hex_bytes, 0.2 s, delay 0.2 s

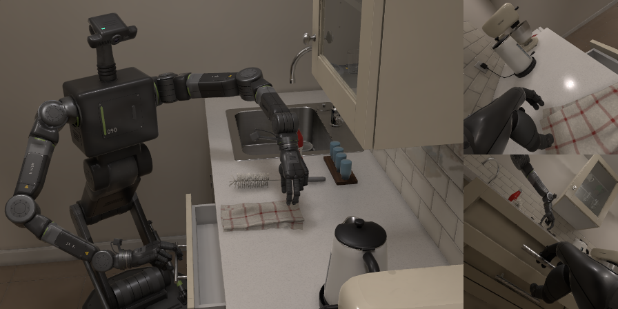R -234 1095 1441, 79 62 7, 61 -79 5, 40, tips 15 19 124, 24 76 125, 7 73 125, -10 40 66, -21 39 60. L 135 876 1465, -5 100 -3, -22 1 98, 58, tips 15 -10 125, 24 -83 125, 6 -83 126, -10 -40 66, -21 -39 59. Base. Camera 1875, -2 45 90, 100 4 0

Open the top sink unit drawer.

80866F60C800800800BD98008008008008008007F380A80280080080080080080080080080080080080064F800800800800800800800800800800800800800800800802803802
